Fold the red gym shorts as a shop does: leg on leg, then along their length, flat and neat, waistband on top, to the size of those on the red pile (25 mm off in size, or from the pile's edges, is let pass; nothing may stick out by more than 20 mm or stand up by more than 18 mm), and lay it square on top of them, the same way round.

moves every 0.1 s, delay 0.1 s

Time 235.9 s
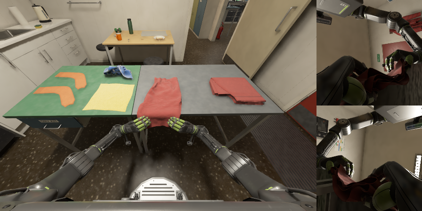C549 R519643334418493556462433436017t515532623i521562625m504564625r487561622l472588610e577619265 L484642334583492555463567564021t516472624i521436625m504435625r487438622l472436609e420619267 E500548

Rt500505499i500496500m500499500l500489499 L499499497t499500500i500501500r500503500l500503500
Rt501513496i500492498m500496499r500499500l501487500 Lt500490497i500507498m500504499r500505500l500505500
Rt502520493i499489496m500494498r500498500l501485500 Lt501483495i500510497m500505498r500505500l501505500
Rt501514495m500494498r500497500l501490500 Lt501488496i500507498
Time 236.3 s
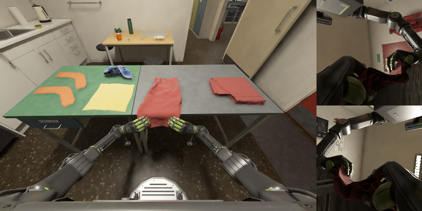C549 R519643333418493556462433436009t516537622i521558625m504563625r487560622l472569609e578620264 L484642334583492555463567564013t515467623i521440625m504439625r487441622l472439609e419619266 E500548

Rt501507498i500495498m500497499 Lt501496499i500503499m500502499r500503499l500502500
Rt501503499i500496499m500499500r500498500l500497500 Lt500500501i500502500m500501500l500502500
Rt501506498i500494498m500499500 Lt500496499i500504499m500502500
Rt501511495i499491497m501497499r500498500l500498500 Lt501488496i499508498m500504499r500502500
Rt501512495i500490497 Lt502484493i499511496m500505498r500502500l500502500
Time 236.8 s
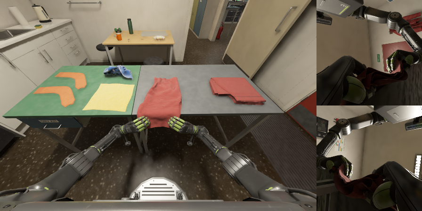C549 R519643333418493556462433436001t516542621i521557624m504558624r487556622l473558610e578620265 L484642334583492555463567564003t516461622i521443624m504442625r487445622l473443609e419619266 E500548

Rm500497499
Rt502512496r500499500 Lm501505498r500502500
Ri499490496m500497499r500499500l500499500 Lt502484494
Rt502513495i499489496m500496499r500498500 Ll500501500
Rl500498500 Li500511496
Ri499488496 Li500512496m500505498r500502500
R500497498497500500500t501514495r500499500 L499498498497501500500l500501500
R500495496494500501500m501496499r500499500 L499496497493501499500t501483493m500506498
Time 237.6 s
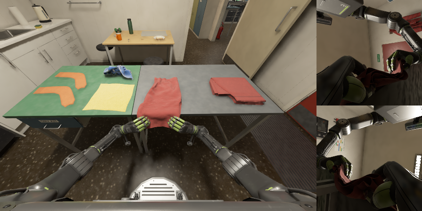C549 R519643333418493556462433436000t516543621i522557625m504557624r487554622l472555610e578620265 L484642334583492555463567564002t516460623i521443625m504443624r487446622l472445609e419619266 E500548

R501493494490500501500i498488495r500498500l500499500 L499493494490501499500
R501491492486499501500t502515494i498487496m500495499 L499491492487501499500
R501489491485499502500i499486495l500499500 L498489490485501498500i499512496r501502499l500501500
R501488490485499502500i499486495m500495498r500499499l500499500 L499488490484501498500
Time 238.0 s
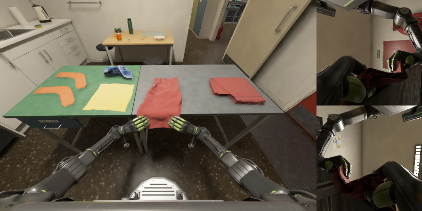C549 R519641331417500556464423447000t515543622i521557625m504556624r487552622l472554609e583621258 L483640332584500554465576554002t516460623i522443625m504444625r487447622l472446609e414619261 E500548

R502487490485499502500t502516493i499486495m501495498r500498500l500498500 L499488489484501499500m500506498
R502487489484499502500 L499488488484501498500t502482493
R501487488485499502500r500499500 L499487488485501498500i498513495
R500487488485499502500t502517493i499486495m500495498 L499487489486501498500t502481492m500506497r500502500l500501500
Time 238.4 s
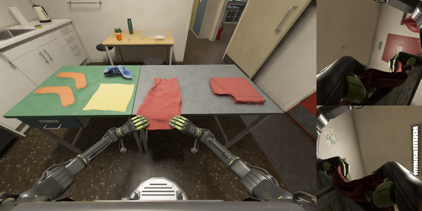C549 R520636327416511554467412466000t515542622i521556626m504555625r487551622l472552610e591620250 L483636327585511552468588534002t516461623i522444625m504444625r488448622l472447609e406618253 E500548

R500486489486500502500 L499487488486501498500
R500487489487500502500r500499500 L500487488486500499500e482491488
R501487488487501502500i498486494l500499500 L500487488487500499500e483490489
R501487488488501501500t502518492m500494497 L500487488488499498500
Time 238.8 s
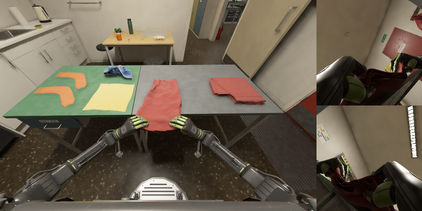C549 R520631322416520550469406487000t515542623i522556626m504555625r487550622l472552609e598618243 L482631323586521547470594514002t515461623i521444625m504444625r488449622l472448609e398615247 E500548

R500487489489501501500 L500487489489499498500
R500487489489501502500m500495498 L500487489489499499500
R500488488489501502500 L500487489489499499500
R500488488490501502500 L500488488490499499500
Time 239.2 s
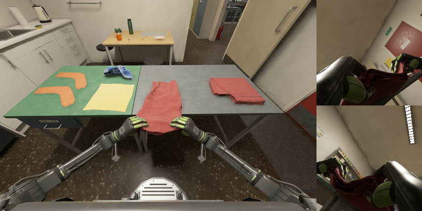C549 R520626317416528546471404505000t515542623i521556626m504555625r487549622l472551609e604614237 L482626318586527544471596496002t515461623i521444625m504444625r488449622l472448609e392612242 E500548

R500488489490501501500 L500488488490499499500
R501487489490501501500 L500487489490499499500
R501487489491501501500 L500487489491499499500
R500488489491501501500 L500487489491499499500
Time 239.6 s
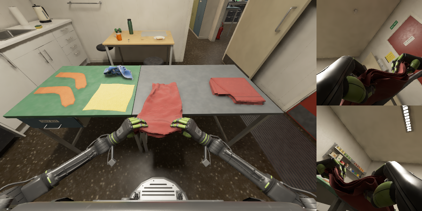C549 R520621312416533543473406521000t515542623i521556626m504555625r487549622l472551609e609610232 L482621313585533540473594480002t515461623i521444625m504444625r488449622l472448609e387608238 E500548

R500488489491501502500 L500488489491499498500
R500488489491501502500 L500488489491500498500
R500491492493500501500 L500490492493500499500
R500494495496500500500 L500494495496499500500
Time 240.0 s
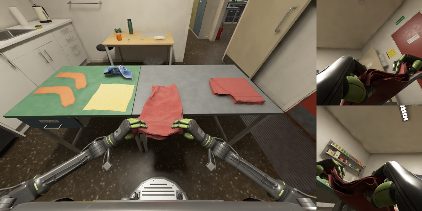C549 R519616307416537539476409534000t515542623i521556626m504555625r487549622l472551609e613606227 L482616308586537536475591467002t515461623i521444625m504444625r488449622l472448609e383604234 E500548

R500496498 L499497498
L499498499499500500500
L500499500
hold
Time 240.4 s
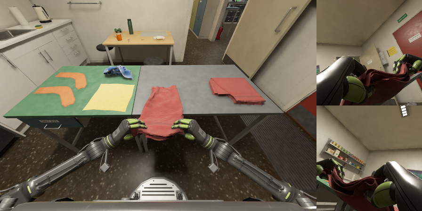C549 R519614306416539538476410538000t515542623i521556626m504555625r487549622l472551609e615605227 L482615307585538535475589463002t515461623i521444625m504444625r488449622l472448609e382603232 E500548

hold
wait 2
R500500500 L500500501
hold
hold
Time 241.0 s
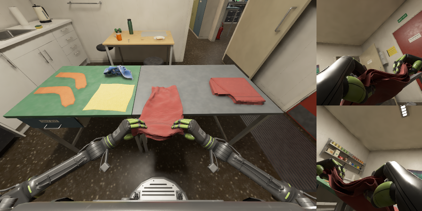C549 R519615306416538538476410537000t515542623i521556626m504555625r487549622l472551609e615605227 L482615307585538535475589463002t515461623i521444625m504444625r488449622l472448609e382603233 E500548

R500497499497500500500 L500497498498500500500
R501494497494500500500 L500495496495500500500
R501492497492499499500 L500492495493501501500
R501490497490499499500 L500489496491501502500
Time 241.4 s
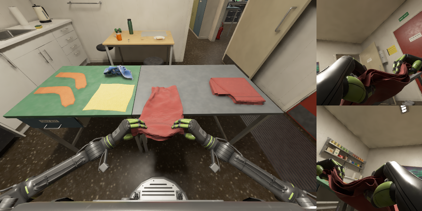C549 R520613305416541535476413543000t514542623i521556626m504555625r487549622l472551609e616604227 L482614306585540533475587458002t515461623i521444625m504444625r488449622l472448609e381602232 E500548

R501488498490500499500 L500488498489500502500
R501488500489500499500 L500488499489500501500
R500488501489499499500 L500488501490501501500
R500489502489499499500 L500489503489501501500
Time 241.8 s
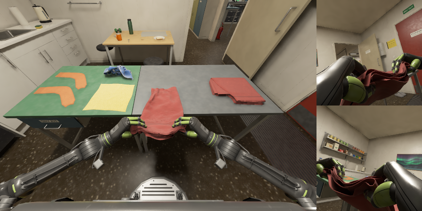C549 R520609305416547527474421556000t514542623i521556626m504555625r487549622l472551609e620597229 L482609305585547525473579445002t515461623i521444625m504444625r488449622l472448609e377597234 E500548

R500490506489499500500 L500490505489500501500
R500490509489499500500 L500490508489500500500
R499490511489499500500 L500490512489501500500
R499490513490499500500 L499490514489501500500
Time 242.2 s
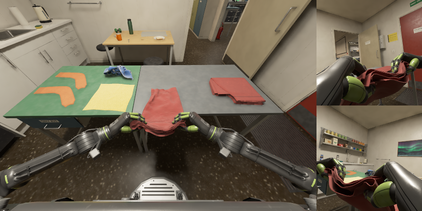C549 R520605307416551518473432568000t514542623i521556626m504555625r487549622l472551609e624590235 L482605307584551516471568433002t515461623i521444625m504444625r488449622l472448609e374591239 E500548

R500490516490498499500 L499490515490501501500
R500490516490498499500 L499491516490501501500
R500492517490499500500 L499492517489501500500
R499493517489500500500 L499492517489501500500
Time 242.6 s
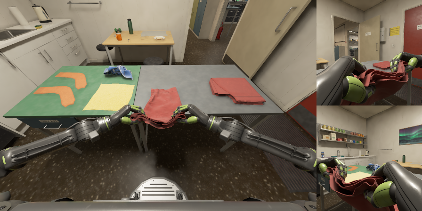C549 R519601313416554507471444578000t514542623i521556626m504555625r487549622l472551609e626580246 L482601314584554506469556423002t515461623i521444625m504444625r488449622l472448609e373581249 E500548

R500493517489500499500 L499493517490500500500
R500494516490500499500 L500494517490499500500
R500495516490500500500 L500495517490499500500
R499496517490501500500 L500495517490499501500
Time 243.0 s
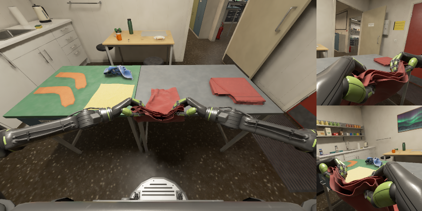C549 R520599321416554498471458586000t514542623i521555626m504555625r487549622l472551609e626569257 L482599321584554497470543415002t515461623i521444625m504444625r488449622l472448609e373570259 E500548

R499496517491501499500 L500496516490500501500
R500496517491501499500 L500496517491500500500
R500496517491501500500 L500496517491499500500
R500497517491501500500 L500497516491499500500
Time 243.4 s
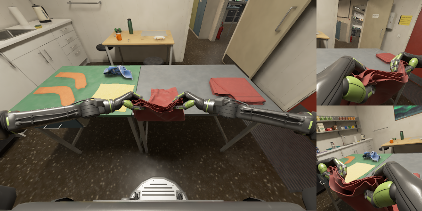C549 R519598329416553491473471592000t514542623i521555626m504555625r487549622l472551609e623559265 L482598329584553489470529409002t515461623i521444625m504444625r488449622l472448609e376558268 E500548

R499497517491500499500 L500497517491499500500
R499497517491500499500 L500498517491499501500
R500498517491501500500 L500498517491499501500
R500499517491502499500 L499499517491499501500
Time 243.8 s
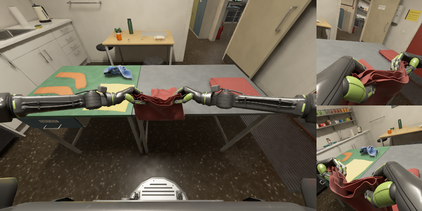C549 R519597336416551484473485595000t514542623i521555626m504555625r487549622l472551609e618548274 L482597336584552483471516406002t515461623i521444625m504444625r488449622l472448609e382547276 E500548

R499500516492502499500 L499500516492499501500
R499501516493502498500 L500501516493499501500
R499503516494502498500 L500503516493498502500
R499505516494501498500 L500505516493498502500e516493513
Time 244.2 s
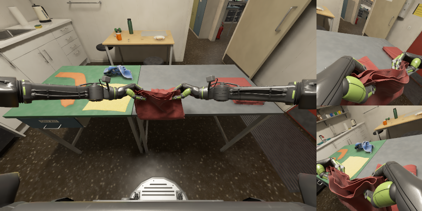C549 R519598344416551480476497597000t514542623i521555626m504555625r487549622l472551609e611541280 L482598344583551478473504404002t515461623i521444625m504444625r488449622l472448609e389539283 E500548

R500507515493501498500 L500507515493498502500e514499512
R499507514494502499500 L499509514493498502500e513501511
R499508513494502499500 L499508513494498502500e513502511
R499509513494502498500 L500509513494499501500e513504511
